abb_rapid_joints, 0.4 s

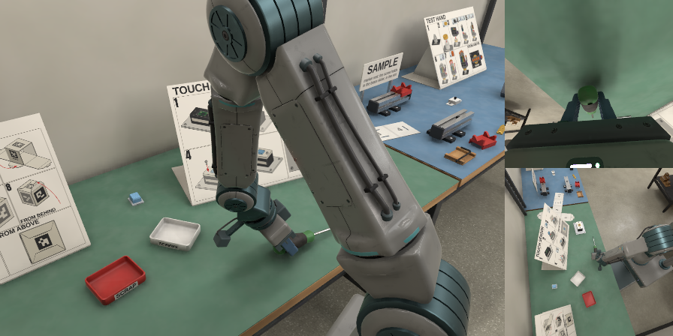R joints -9 30 -24 136 -45 28 -40, 352 -185 31, -20 -49 -85, 93 -36 0, 33. Torso joints 460. Base. Camera 29 374 636, 50 -67 -54, -79 -61 2
MoveAbsJ [-9.0,30.5,-24.4,136.1,-44.8,28.2,-39.8], vmax, fine, tool0;
g_MoveTo 32.7;
Set_torso [460.0];
Set_base [0.0,0.0,0.0];

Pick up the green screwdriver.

MoveAbsJ [19.6,12.1,-9.5,132.5,-13.3,36.2,-81.5], vmax, fine, tool0;
g_MoveTo 26.1;
